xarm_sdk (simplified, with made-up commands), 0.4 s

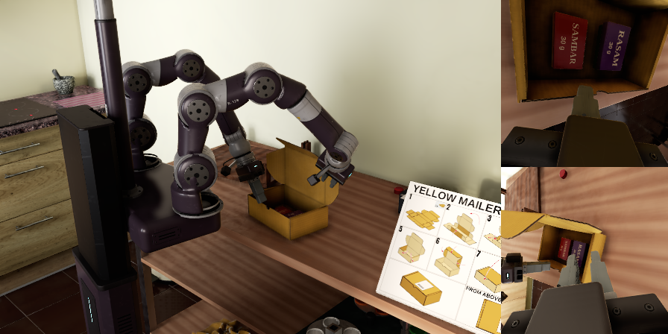R 482 -208 206, 35 62 -70, 40 -78 -49, 20. L 391 21 87, 16 -42 -89, -4 -91 42, 0. Base. Camera -522 -1378 845, 49 79 -36, 84 -54 -3
right.set_servo_cartesian([482.5, -207.7, 205.8, -145.3, -31.2, 7.6])
right.set_gripper_position(183)
left.set_servo_cartesian([391.1, 21.3, 86.6, 154.9, -9.2, 1.5])
left.set_gripper_position(0)
base.move(0.0, 0.0, 0.0)

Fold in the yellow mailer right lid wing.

right.set_servo_cartesian([505.1, -214.0, 186.7, -157.6, -35.4, 27.6])
left.set_servo_cartesian([390.1, 21.7, 79.3, 155.3, -8.9, 1.3])
base.move(0.0, -0.2, 0.0)
